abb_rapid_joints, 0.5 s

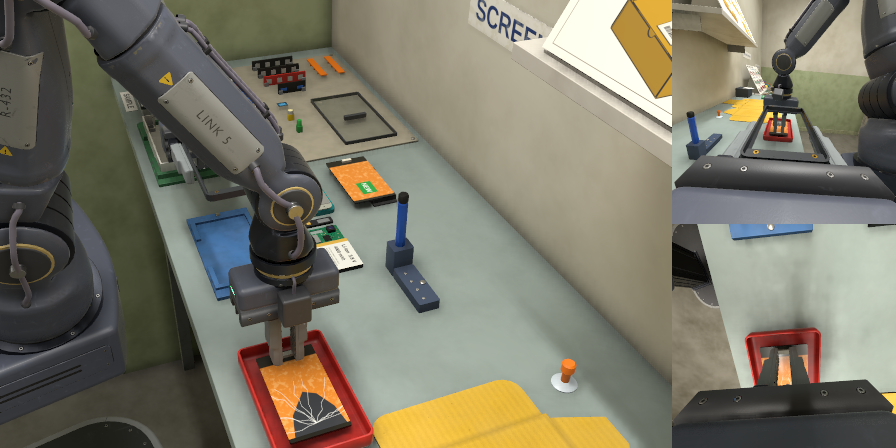R joints 17 8 -17 128 -25 35 -91, 282 -371 30, 0 0 -100, 98 -21 0, 15. L joints -4 52 17 118 85 57 -164, 321 -143 149, -20 -98 0, -98 20 0, 74. Torso joints 498. Base. Camera -14 -908 640, 46 68 -58, 83 -55 1
T_ROB_R: MoveAbsJ [16.5,8.0,-16.9,128.4,-25.3,35.4,-91.3], vmax, fine, tool0;
T_ROB_R: g_MoveTo 14.7;
T_ROB_L: MoveAbsJ [-3.7,52.0,17.1,118.4,85.2,57.4,-163.5], vmax, fine, tool0;
T_ROB_L: g_MoveTo 73.6;
Set_torso [498.1];
Set_base [0.0,0.0,0.0];

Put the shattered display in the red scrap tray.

T_ROB_R: MoveAbsJ [17.2,10.2,-17.3,128.8,-25.6,32.7,-91.2], vmax, fine, tool0;
T_ROB_R: g_MoveTo 32.7;
T_ROB_L: g_MoveTo 63.9;
Set_base [-0.1,-0.1,0.0];
